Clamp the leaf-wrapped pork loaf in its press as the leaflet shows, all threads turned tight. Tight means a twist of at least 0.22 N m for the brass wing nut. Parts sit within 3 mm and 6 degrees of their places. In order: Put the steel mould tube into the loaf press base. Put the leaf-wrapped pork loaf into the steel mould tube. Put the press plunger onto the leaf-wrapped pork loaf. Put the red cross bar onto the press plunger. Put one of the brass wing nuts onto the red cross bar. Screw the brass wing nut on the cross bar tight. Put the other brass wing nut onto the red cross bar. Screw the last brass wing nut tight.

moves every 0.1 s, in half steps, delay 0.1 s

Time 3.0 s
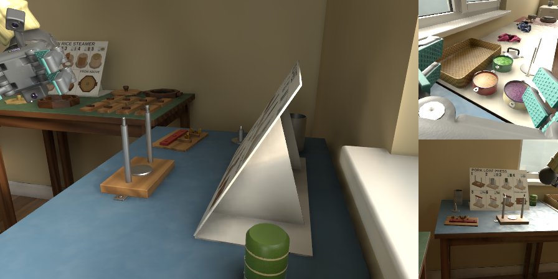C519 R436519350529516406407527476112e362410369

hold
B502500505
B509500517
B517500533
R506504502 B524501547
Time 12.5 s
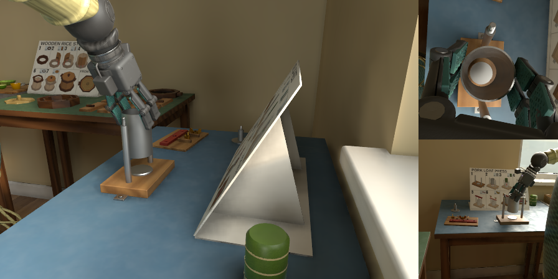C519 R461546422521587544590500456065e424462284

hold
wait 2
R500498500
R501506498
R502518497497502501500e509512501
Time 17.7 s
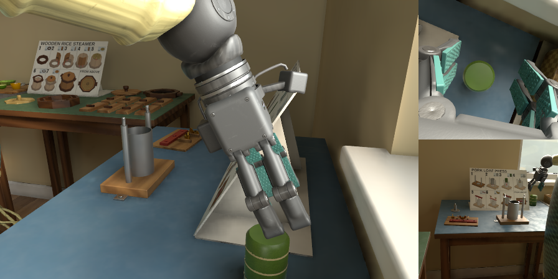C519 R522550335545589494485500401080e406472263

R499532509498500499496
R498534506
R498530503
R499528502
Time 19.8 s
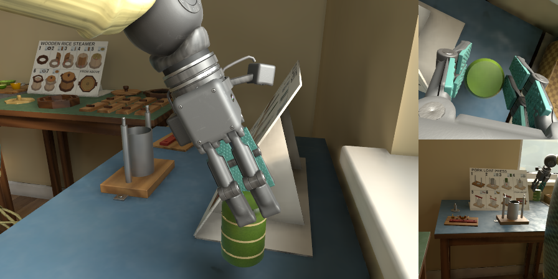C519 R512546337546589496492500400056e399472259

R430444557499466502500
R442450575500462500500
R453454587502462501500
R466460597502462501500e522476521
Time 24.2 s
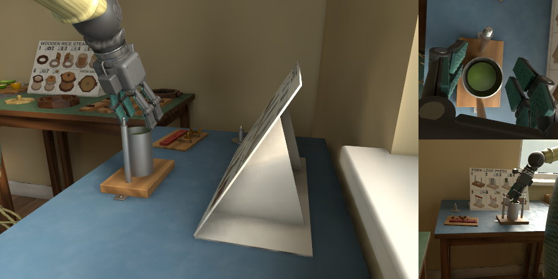C519 R462544424519589541590501456066e426461287

R524446544500502500500e515474539
R540452564501506498500e530472560
R549464575501508498500e539472575
R562482578501510498500e545480582
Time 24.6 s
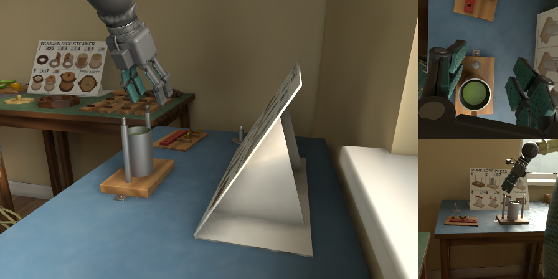C519 R469533434521589541589500454066e429455295

R570502576501512498500e548492584
R574520569501512498500
R575530565501512498500
R575534565501512498500e544514579
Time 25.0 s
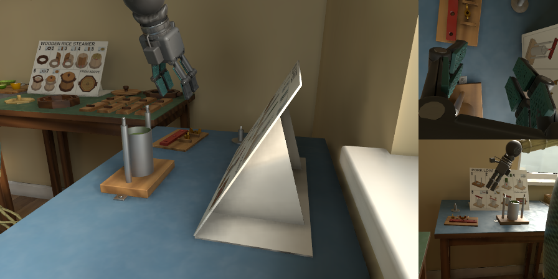C519 R484534450524589539584500446066e439453313

R575534565502512497500e543520578
R575536565504512498500e540522578
R575536565502512497500e537522579
R574536567501514498500e537526583
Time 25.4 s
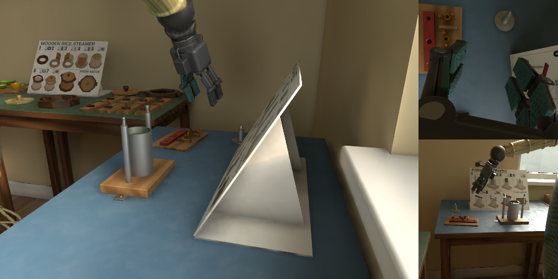C519 R500542465528588538580501439066e449456331

R574536567501512498500e532528583
R575538565502512497500e530534582
R573538564502512497500e529540581
R566540560501508498500
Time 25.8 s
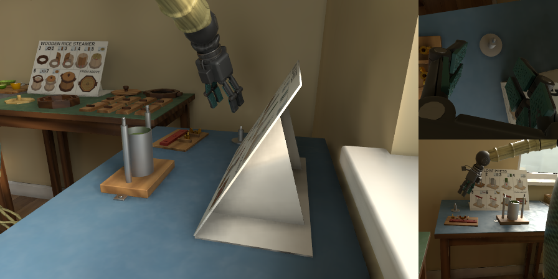C519 R516549480532588535574501432066e456463349

R558538554501506498500
R543532537
R526526522
R512516508
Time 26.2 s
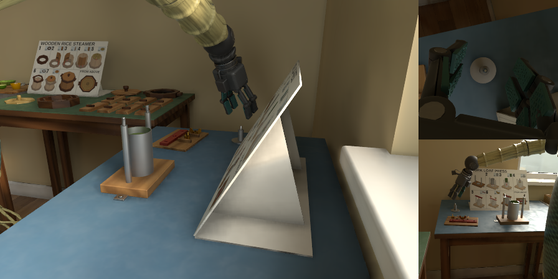C519 R527557490533588534571501430066e461471364

hold
hold
hold
R500516500
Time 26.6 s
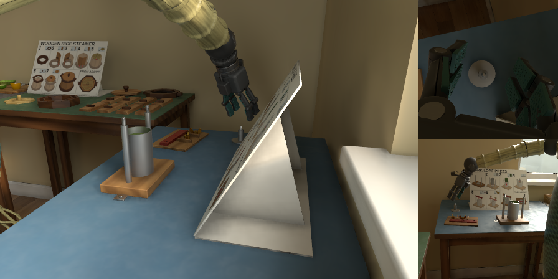C519 R527558490534588535571500430066e461473365

R502530501499500497490e504516500
R503540499
R501544498501500498484
R500538500
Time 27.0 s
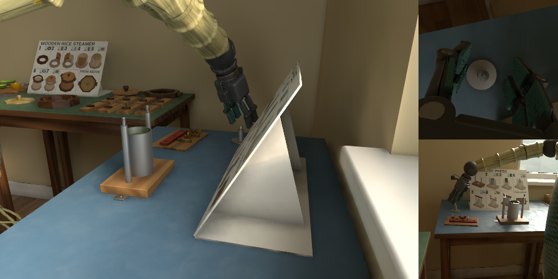C519 R528565490535587534571499430053e462476366

R499530502
R500526500
R498522499
R498514499
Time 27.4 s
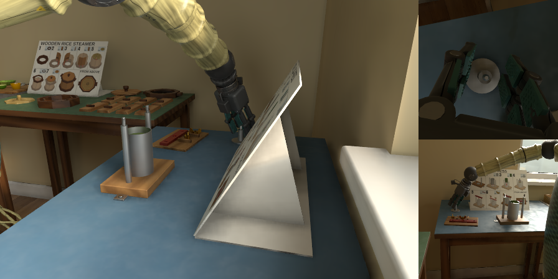C519 R528572490535587535571499430044e463478367

Re503508499
hold
hold
hold
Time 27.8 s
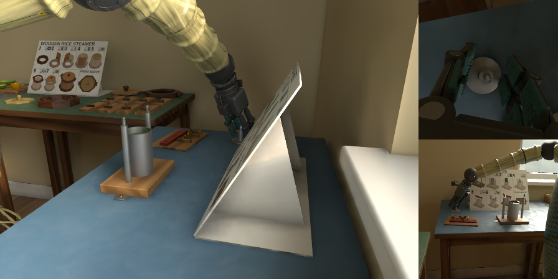C519 R528573490535587535571500430044e463480367

hold
R500498500500500500460
R500498500500500500460
R500500500500500500460
R499500502500500500468
hold
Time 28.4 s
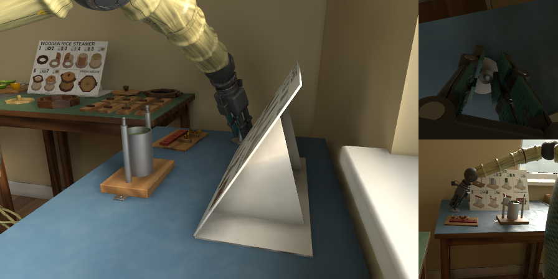C519 R528573490535587535571500430017e463480367

hold
R500492500
R498476499
R490458489
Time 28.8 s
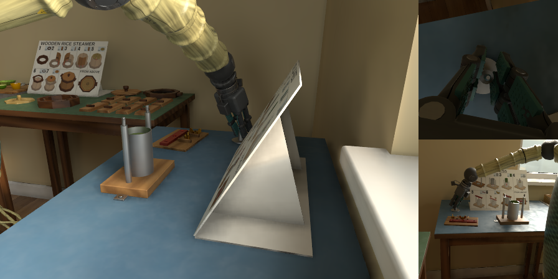C519 R528572490535587535571500430017e463479367

R476452470e489466462
R462448452e484460440
R450448437499498502500
R445450431499496502500
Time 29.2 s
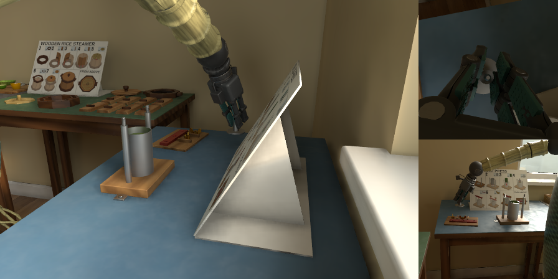C519 R522562483535587535571499430017e460472359

R441454429e471456417
R442456427499496502500
R444458425
R444458425501496503500e462470411
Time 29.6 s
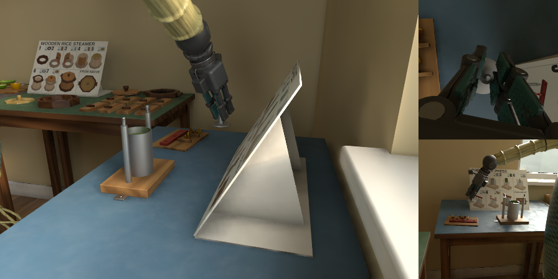C519 R509552467534587536573499432017e454461342

R443458423501494503500e461478410
R447460420e456478410
R448462419500496500500e452482412
R448464419500496500500e448484411
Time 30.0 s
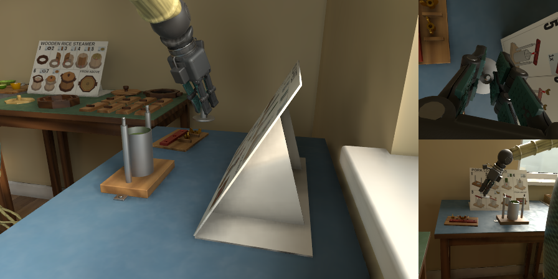C519 R497543450533587537575500434017e445455322

R449466417499496502500e445490412
R444468421499496502500e444494414
R435472427499496502500e442496417
R426480438499496502500e442494427
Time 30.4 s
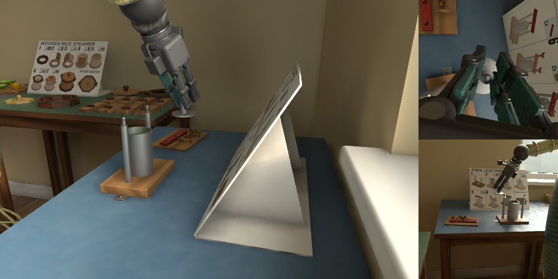C519 R485536432532587538577500436017e433452303

R413490453499496502500e447492442
R413500470e460492459
R422510485e473494475
R444522495500498500500
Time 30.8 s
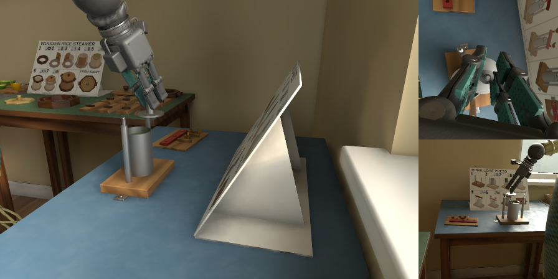C519 R468534423531587539578500438017e422450290

R472528499
R490522501
R499510502499500502500
hold
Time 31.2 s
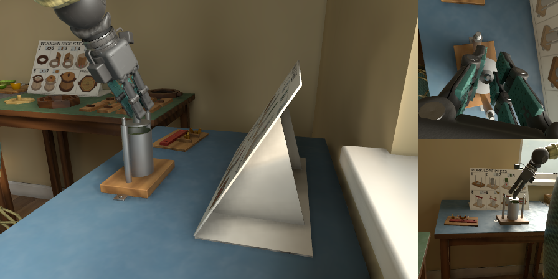C519 R462539423531587539579500438017e421451289

R500498500
hold
R498502499
R496508500
R496512500
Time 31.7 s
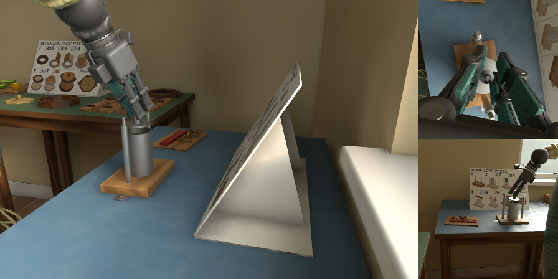C519 R462540423530587539579500438017e421451289

R498514499
R500512500
R500510500
R499510502
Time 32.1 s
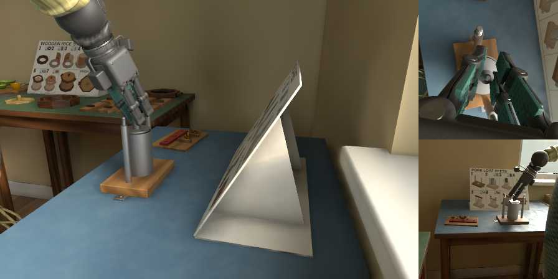C519 R462543422530587539579500438017e422452289

R499510502501500498500
R500510500
R500510500
R500508500e506510499
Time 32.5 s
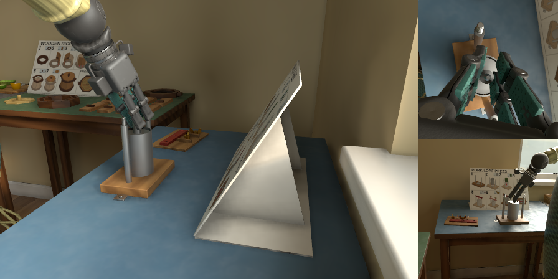C519 R462545422531587539579500438017e423453289

hold
R500502500
hold
hold
R500504500500500500519
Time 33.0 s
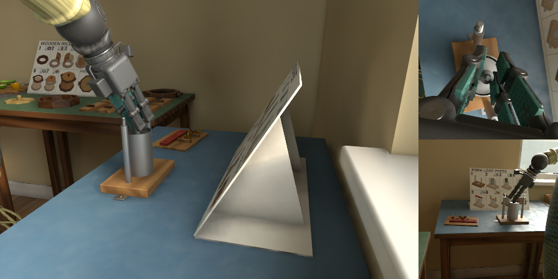C519 R462546422531587539579500438017e424454289

hold
hold
hold
R499498502
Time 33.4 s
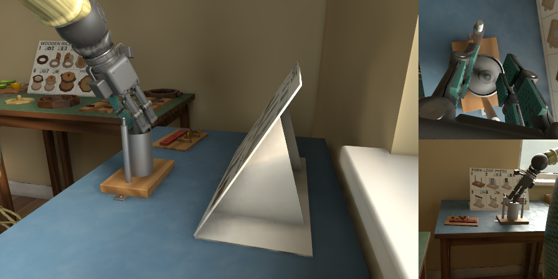C519 R462546422531587539579500438036e424454289

hold
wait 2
R500480500
R501460503
R502448511
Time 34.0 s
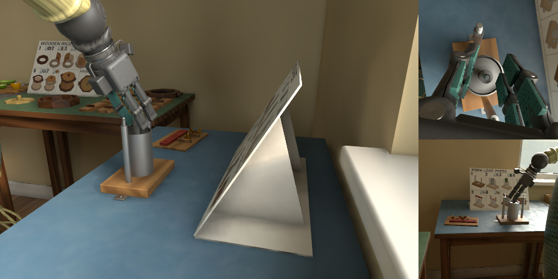C519 R462543422531587539579500438036e423453289

R505448525499498502500e497478515
R514454552499496502500e521478542
R519464577497492501504e538474570
R522476595497490501500e549478586
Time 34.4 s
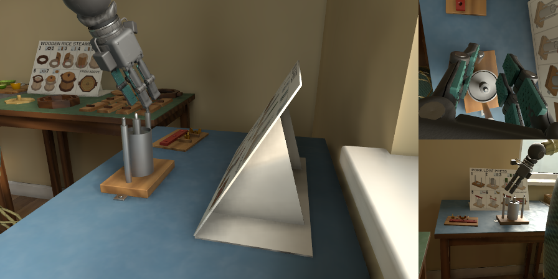C519 R464533430529587539580500440036e423448293

R522488602497488501512e554488592
R519510600496488502500e558500597
R516530596496488502509e560510596
R516544594499486502500e557520592
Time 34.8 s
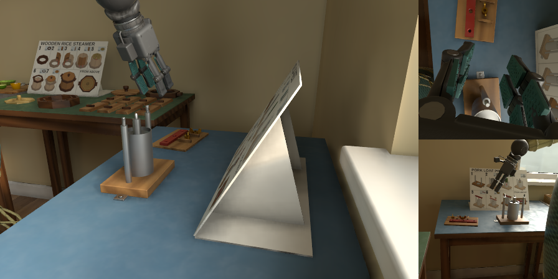C519 R468532452524589538585500447052e434445314

R513552590499486502505e554526590
R511558586497488501500e551534590
R513560587497488501500
R513560587499486502500
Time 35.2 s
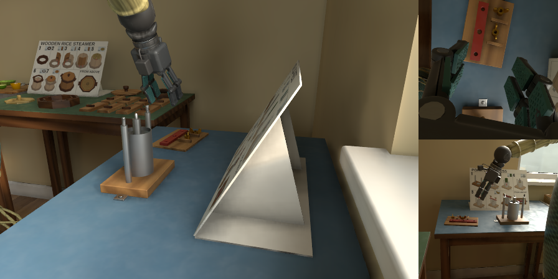C519 R471544472519590538590500456063e446450335

R513560582499488502500e540546585
R513560575497490501500e535546578
R511558567e528542571
R508546546500496500500e518530550
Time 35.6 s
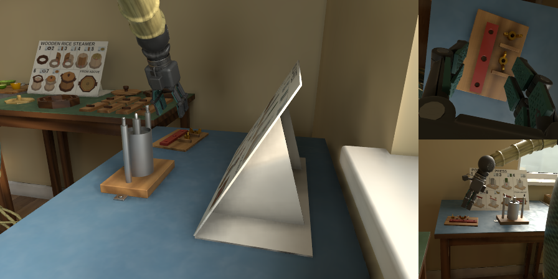C519 R473557490514591538593500464063e455460354

R505534525e510520528
R503518509e505510510
hold
hold
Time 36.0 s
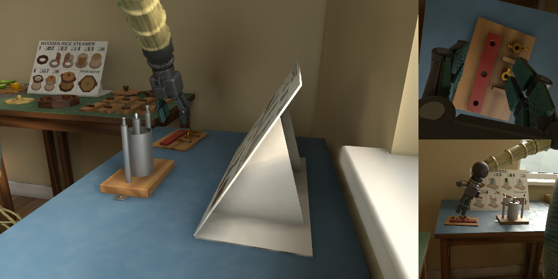C519 R474563495514591538594500465063e458465362

hold
R501514498501502498472
R500528500
R500538500
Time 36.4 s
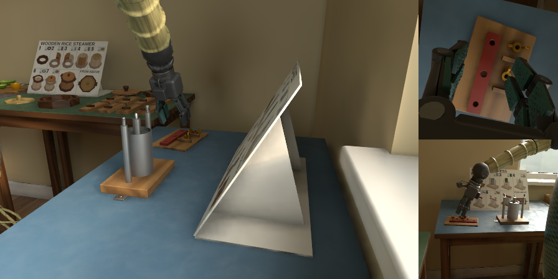C519 R474565495515591538593500464057e458465362

R500540500e509522508
R500536500
R500528500
R500514500
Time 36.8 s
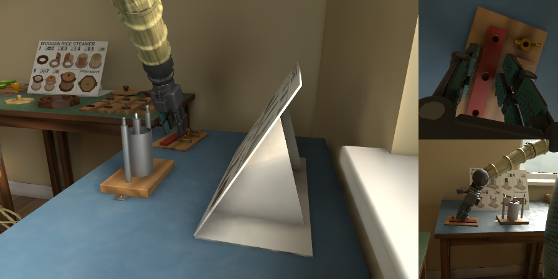C519 R475573495515591538593500464035e459468364

hold
hold
R500500500500500500465
hold
hold
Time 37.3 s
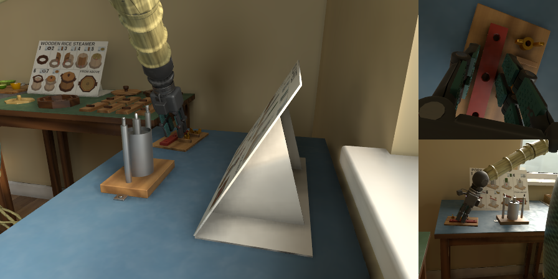C519 R474574495515591538593500464035e460469364

hold
R500496500
R500480500
R498458496
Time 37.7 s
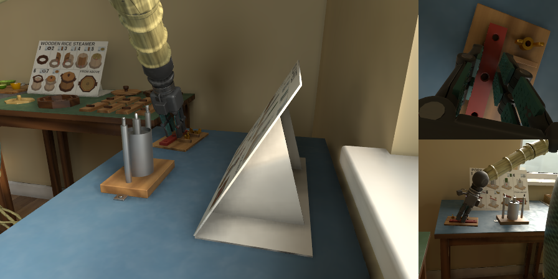C519 R475574495515591538593500464026e460469364

R492438476e487472461
R486426455500498500500e483466439
R481422438499496502500e477462425
R476424430499496502500e472462418
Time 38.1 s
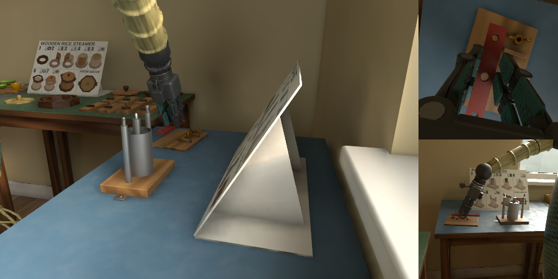C519 R473562490515591539593500464026e457463357

R473428428500496500500e468468413
R472430425500494500500
R470432426499494502500
R468434424499494502500
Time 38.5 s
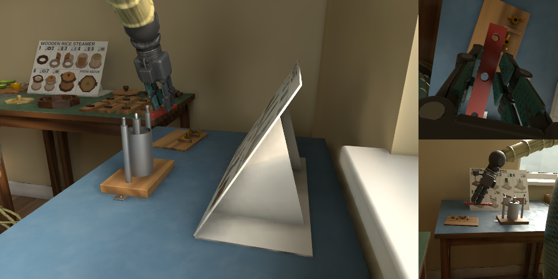C519 R468547474514591539595500468026e450455338

R466442421499494502500e460488407
R468452413499494502500e459498402
R481464404e456508398
R493472400500494500500
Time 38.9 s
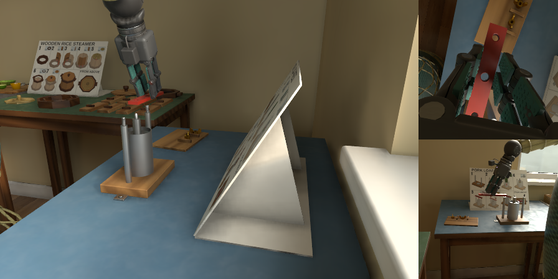C519 R461534456512591540596500472026e441451318

R501480396499494502500
R506484399499496502500e458548399
R505492422e485584416
R506502442e505608434
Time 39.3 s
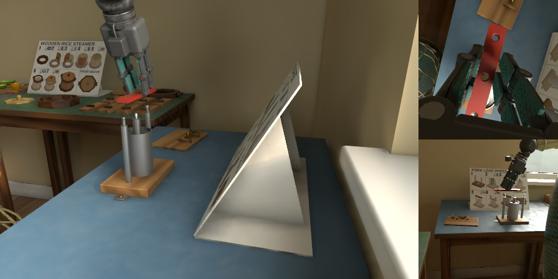C519 R460529434510591540597500475026e431458295

R507508457e511610450
R503516473500498500500e507576471
R500522488e503536488
hold
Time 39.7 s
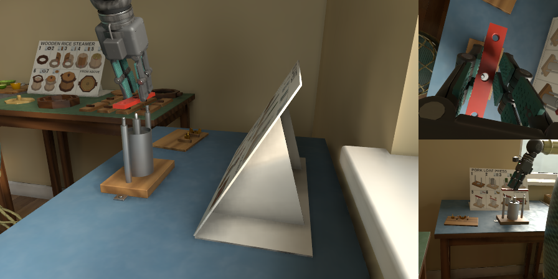C519 R462531424510591540597501475026e432478283

hold
hold
R499504497498500499500
R499510497
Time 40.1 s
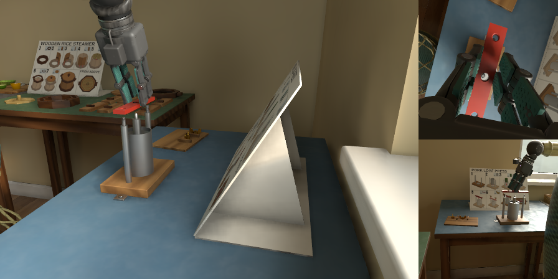C519 R462532424510591540597500476026e432479283

R498510499
R498510499
R499510502
R499510502
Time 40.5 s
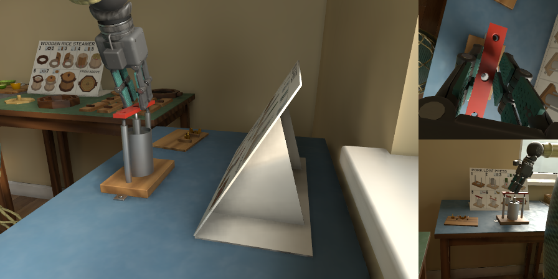C519 R461535423510591539597500476026e432480283

R500512500
R500512500
R500512500
R498512499
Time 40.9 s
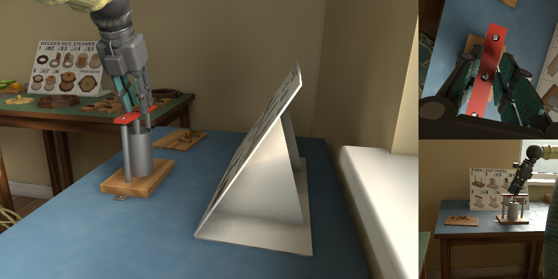C519 R462538423510591539597500476026e433481283

R498508499
hold
hold
R500502500499502502518
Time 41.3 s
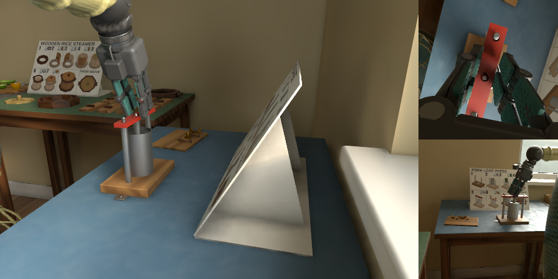C519 R461539423510591540597500476026e433482283

hold
hold
hold
hold
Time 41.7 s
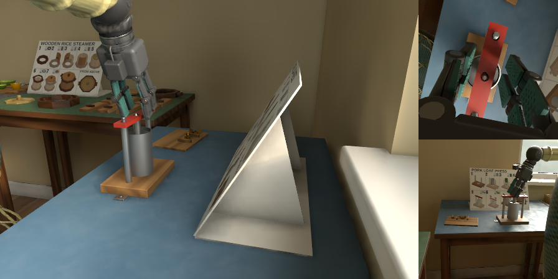C519 R461540423510591539597500475044e433482283

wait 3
R501482503e501498503
R502464508e502488508
R508462529499504502500e515476529
R516472553496512502500e533468552
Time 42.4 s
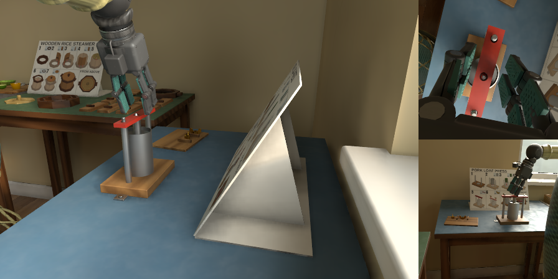C519 R462536424510591539597501475044e433480284

R525488578496526507500e549458586
R529500595493540510506e557450611
R530512601491552513500e556450627
R532522602491558513500e552456634
